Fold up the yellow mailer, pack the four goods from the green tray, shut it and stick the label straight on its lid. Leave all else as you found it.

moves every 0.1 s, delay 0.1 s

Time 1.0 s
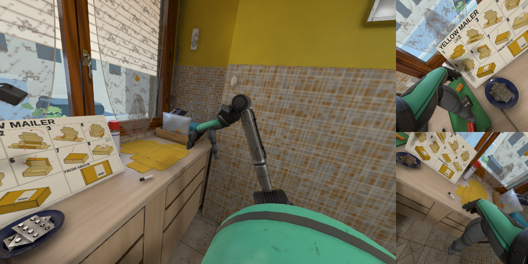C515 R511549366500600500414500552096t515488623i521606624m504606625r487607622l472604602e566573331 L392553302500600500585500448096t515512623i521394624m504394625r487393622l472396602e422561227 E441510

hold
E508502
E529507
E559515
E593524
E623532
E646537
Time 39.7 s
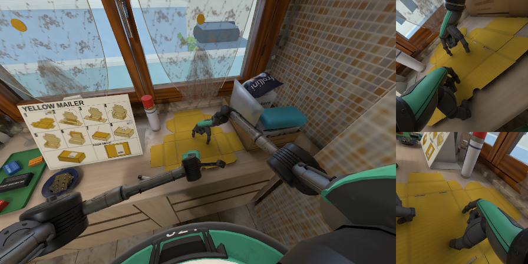C547 R503640369481594472415499553053t517500625i515592625m507544572r490540564l479539558e565584296 L498645328502600506508506400028t516483607i516423608m506456574r490460567l479461560e421590265 E489547

L500493505519500504500
L500493505520500504500
L501496500519500505500t500503501e501503496
L501495499517500504500t500504502
L500494500512500503500t500504502
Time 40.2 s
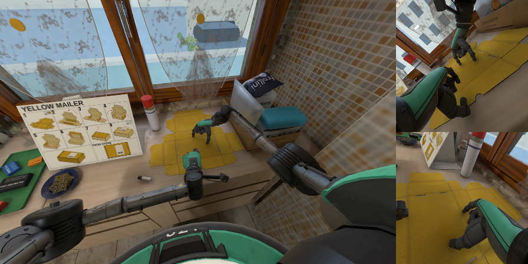C547 R503640369481594472415499553053t518500625i515592625m507544572r490540564l479539558e565584296 L498642329495592538506539408025t516480605i516423608m506456574r490460567l479461560e421591263 E489547

L500496501507500501500
hold
L500500502
hold
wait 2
R501511496 L504500493500503500500
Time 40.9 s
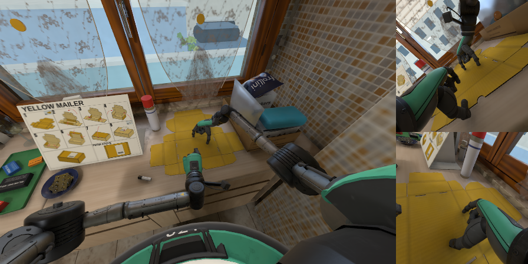C547 R503640369481594472415499553053t517500625i515592625m507544572r490540564l479539558e565584296 L498640329494588547506547412028t516483607i516423608m506456574r490460567l479461560e421592262 E489547

R501507494 L508499485499506500500
R501507485499502500500 L511499478499508499500
R501507475499505500500m500500501l500500501 L511501476499509499500e493499496
R504507468499507500500t502499500i501500500m500500502r500500502 L511502474500509499500e493499496
R506507467500507501500i500501500l500500501 L512502475500509499500e495500496
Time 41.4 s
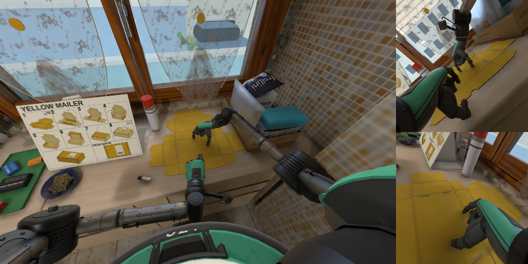C548 R504640362481594472419500558050t513503625i515592625m507544573r490540565l479539559e572588288 L503640318501589546495546412028t516483607i516423608m506456574r490460567l479461560e418592259 E489547

R508507467500508501500l500500501 L512502475499508499500e496501494
R508507468500508501500t503497499 L512502476499508499500e496501495
R508507468499508501500 L512502475499508499500e496501495
R508507469499507501500 L511502477499508499500
R505506478499505501500t501496500 L507501485
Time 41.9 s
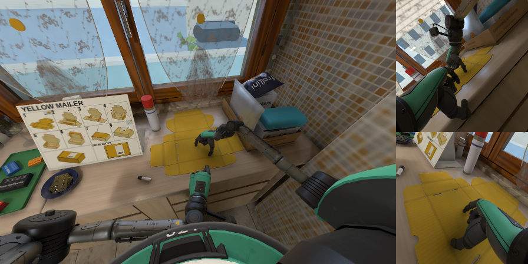C548 R507641348477594476427500568052t516502624i515596625m507544574r490540566l479539560e584592275 L509641305509589545483545413028t516483607i516423608m506456574r490460567l479461560e416593256 E489547

Ri501496501 L502501494500502500500
Ri501495501
Ri501495501
Rt499497500
R501506496t498498500
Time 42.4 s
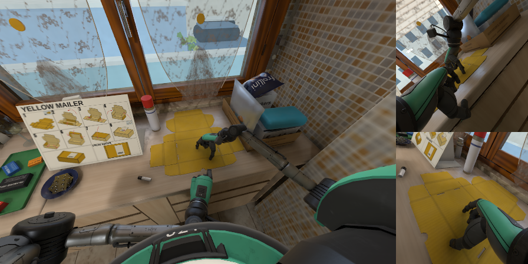C548 R508641346476594476429499570052t517501624i515593625m507544574r490540566l479539560e586593273 L510641304509589544481545413028t516483607i516423608m506456574r490460567l479461560e416593256 E489547

Ri500496500
L500499499
Rt498498500i500496500
Rt497498500 L501499499
hold
Ri499496501
hold
R501504497t496493500i499501501 L494498505498500501500
